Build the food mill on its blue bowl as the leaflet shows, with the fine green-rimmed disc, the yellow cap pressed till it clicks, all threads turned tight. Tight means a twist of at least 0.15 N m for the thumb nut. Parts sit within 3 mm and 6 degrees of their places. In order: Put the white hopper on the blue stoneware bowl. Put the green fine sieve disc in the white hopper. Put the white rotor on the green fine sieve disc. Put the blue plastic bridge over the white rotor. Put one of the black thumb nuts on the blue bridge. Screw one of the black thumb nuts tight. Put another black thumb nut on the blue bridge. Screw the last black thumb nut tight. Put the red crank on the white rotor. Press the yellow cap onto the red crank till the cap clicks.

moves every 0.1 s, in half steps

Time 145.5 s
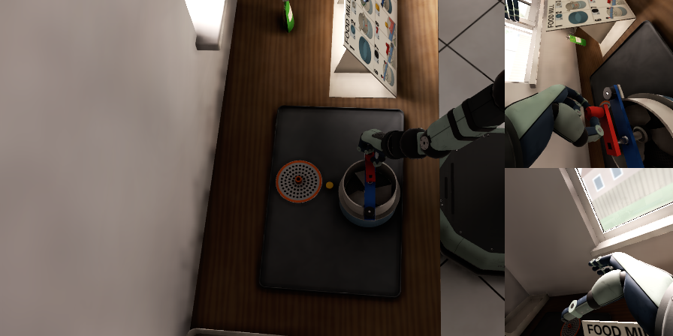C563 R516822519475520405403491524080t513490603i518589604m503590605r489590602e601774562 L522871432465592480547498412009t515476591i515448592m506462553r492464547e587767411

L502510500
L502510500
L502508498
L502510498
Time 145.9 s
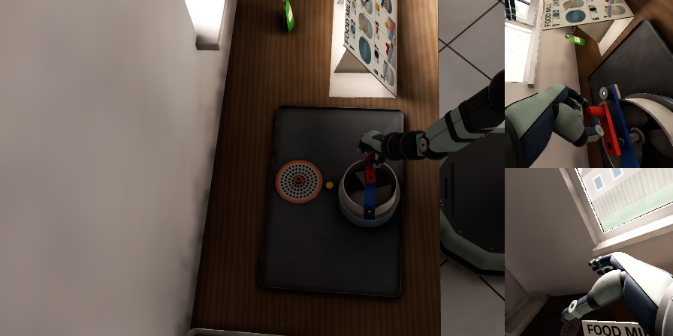C563 R516822519475520405403491524080t513490603i518589604m503590605r489590602e601774562 L522873432465592480547498412009t515476591i515448592m506462553r492464547e585769411

L502510498
L502510500
L502510500
L502510500
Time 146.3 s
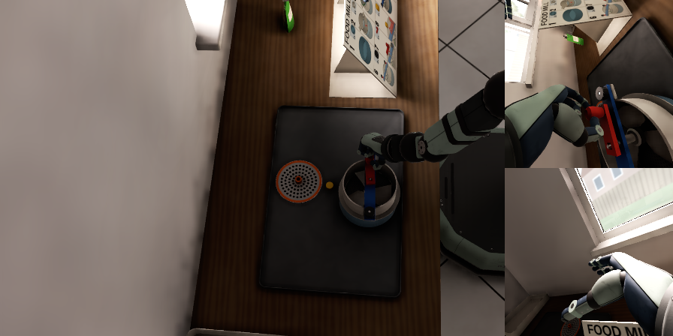C563 R516822519475520405403491524080t513490603i518589604m503590605r489590602e601774562 L522876432465592480547498412009t515476591i515448592m506462553r492464547e583770411

L502510500
hold
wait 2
Lt500493497i501508496
L502500498t500498499i500502499
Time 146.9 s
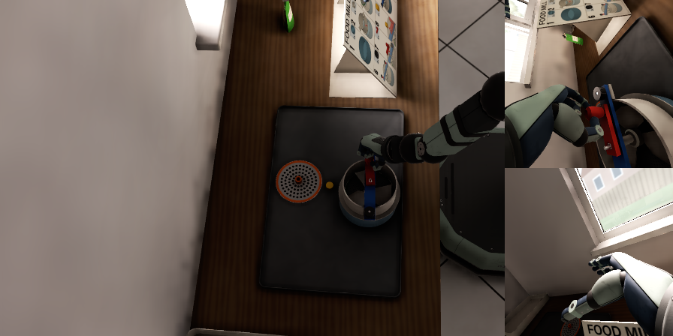C563 R516822519475520405403491524080t513490603i518589604m503590605r489590602e601774562 L523877432465592480547498412009t515476591i515448592m506462553r492464547e582771411

Lt500501500i500499500
hold
Lt500502500
L502496500500498500500i500499500
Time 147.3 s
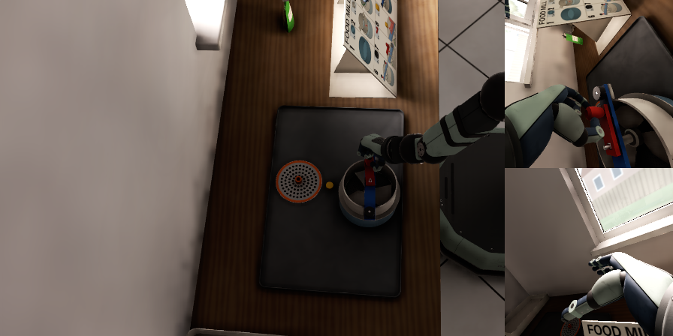C563 R516822519475520405403491524080t513490603i518589604m503590605r489590602e601774562 L522877431465592480547498412011t515478591i515446592m506462553r492464547e582771411

L500482500504492499500t500504500i500497499
L498468500508482499500t499508500i499492499m500501504r500501503
L492462499510468497500t499506500i499493499m500502506r500502505
L484466500513456496500t499502500i499496500m500502506r500502506
